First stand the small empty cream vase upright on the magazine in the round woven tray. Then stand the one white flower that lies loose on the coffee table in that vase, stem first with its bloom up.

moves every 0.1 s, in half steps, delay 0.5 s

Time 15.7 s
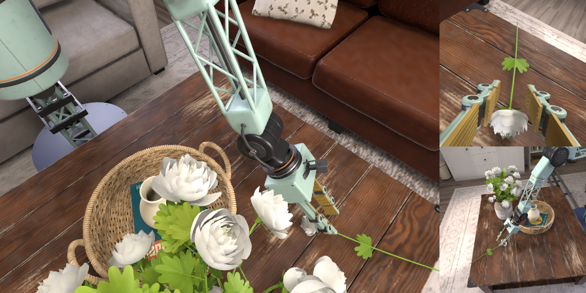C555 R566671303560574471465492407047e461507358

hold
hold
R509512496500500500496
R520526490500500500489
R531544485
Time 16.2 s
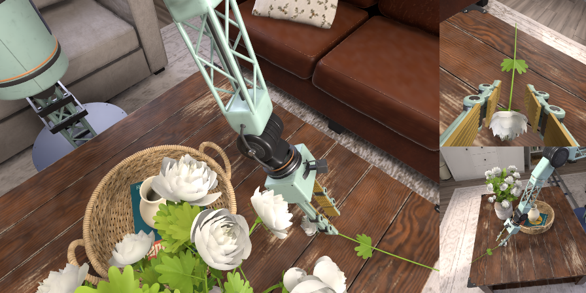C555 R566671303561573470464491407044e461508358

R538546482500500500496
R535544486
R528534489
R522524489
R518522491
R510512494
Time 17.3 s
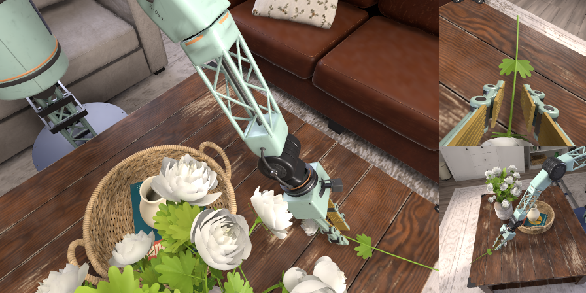C555 R577685298560575470464491407031e461531359

hold
hold
hold
hold
hold
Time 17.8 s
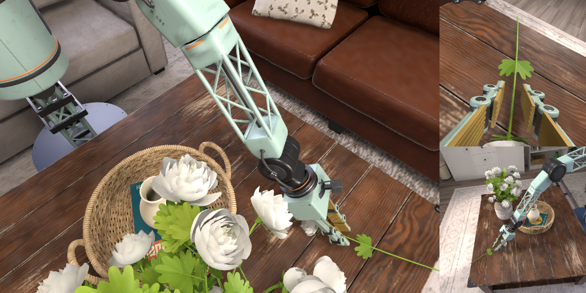C555 R578686298561574470464491407031e461532359

hold
R498490501
R496476501
R493458503
R491452506
R491454506
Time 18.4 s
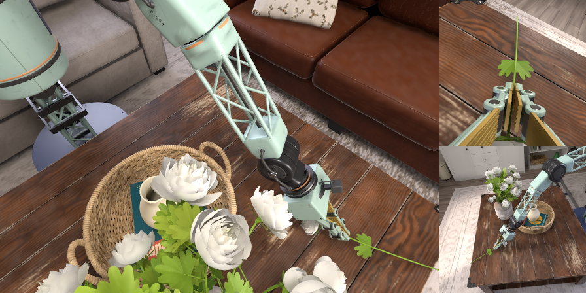C555 R578686298561574470464491407002e461532359

R494466502
R498480501
hold
hold
hold
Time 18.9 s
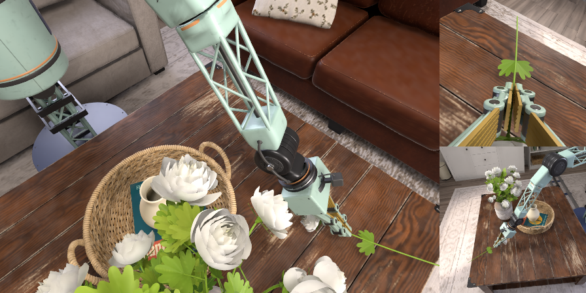C555 R576677299561573469464491407003e462523359

R494486507501500502500
R487466512501498504500
R479438522500494506500
R471422529499490513500
R465406536495482519500
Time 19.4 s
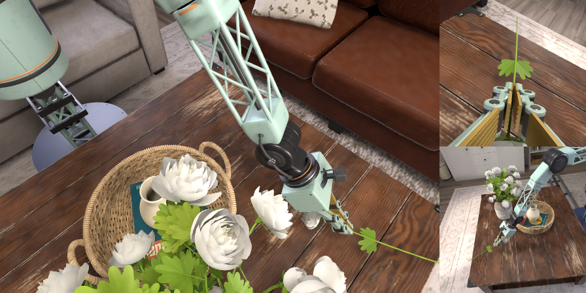C555 R575673299561574470464491407002e462517359

R464402538492474523500
R462400539489466526500
R461400542483462528500
R461400542482458529500
R462400544479458528500
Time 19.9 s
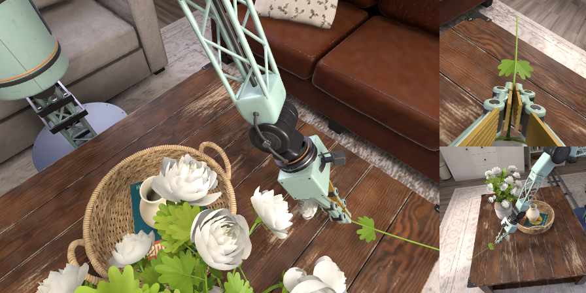C555 R570660304559575471470488405002e462502360

R461404542479460528500
R458408545476460527500
R458414541474462526500
R460414540473464524500
R458410541471462525500
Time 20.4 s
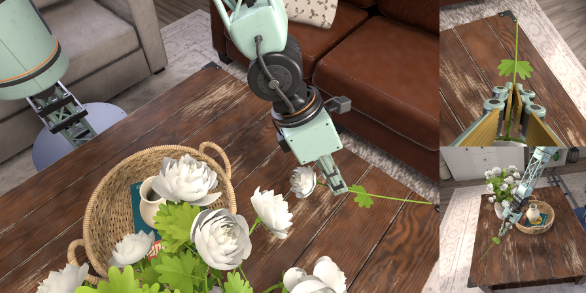C555 R559630314550583477510468406002e456464365

R456408539469460525500
R450404537466456527500
R443406536464454528500
R435410532460454529500
R430414528459452532500
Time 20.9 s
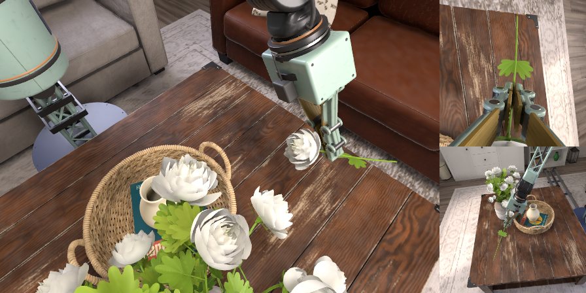C555 R551609323542587474545455423002e451444374

R424420524456450535500
R414426517454450536500
R406434514454448536500
R402444507456448535500
R395456501456450535500
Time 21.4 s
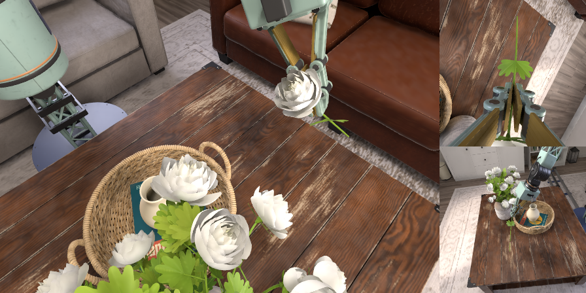C555 R535581332536584461583451472003e439415391

R390468495458452534500
R388480489462454535500
R386490485468458532500
R387500481475466529500
R388508478482474525500
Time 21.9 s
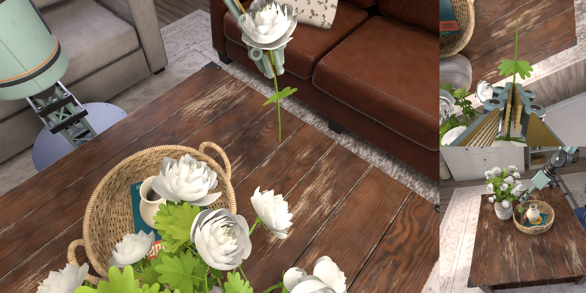C555 R510565336536576446592479532003e426397400

R395516475489484522500
R403520474496494517500
R425518479499502513500
R446514485
R472508494500504506500
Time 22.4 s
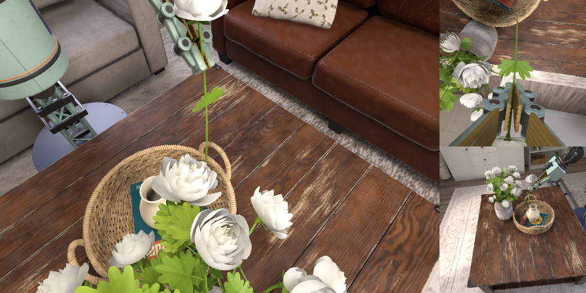C555 R480563332540570441575513565003e416390396

hold
R499500498
hold
hold
hold
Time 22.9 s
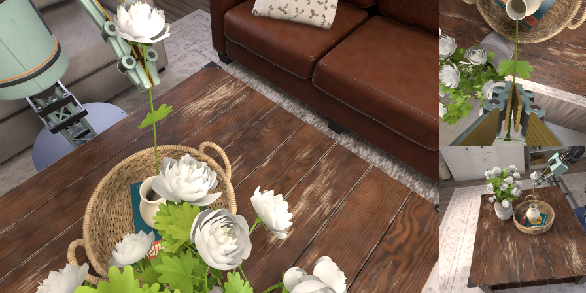C555 R463566328535572441571520567002e412390390

R500514500
R500532500
R499554498
R497570497
R495580493499500498500
